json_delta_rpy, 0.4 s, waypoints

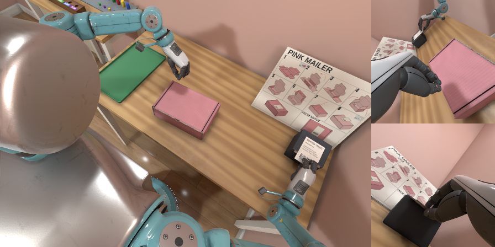R 520 -497 879, 88 -7 -47, 47 -4 88, 1, tips 15 37 125, 21 54 126, 4 54 126. L 527 75 966, 1 0 -100, -8 100 0, 0, tips 15 -42 124, 21 -52 126, 4 -50 125. Base. Camera 112 -226 1553, 39 24 -89, 56 -83 2

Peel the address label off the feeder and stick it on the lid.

{"right": {"position": {"x": 0.2, "y": -0.3, "z": -0.5}, "rotation": {"roll": 0.0, "pitch": 0.1, "yaw": 0.0}, "grip": 0.00, "thumb": {"thumb_x": 1.0, "thumb_y": 13.5, "thumb_z": -5.7}, "index": {"index_x": -1.1, "index_y": -6.6, "index_z": -3.9}, "middle": {"middle_x": 0.3, "middle_y": -3.8, "middle_z": -2.7}}, "left": {"position": {"x": 0.1, "y": -0.3, "z": 0.0}, "thumb": {"thumb_x": 0.4, "thumb_y": -3.6, "thumb_z": -1.0}, "index": {"index_x": -0.4, "index_y": 3.0, "index_z": -1.4}, "middle": {"middle_x": 0.1, "middle_y": 0.7, "middle_z": -0.3}}, "base": {"forward": -0.2, "left": 0.0, "turn_left": 0.0}}
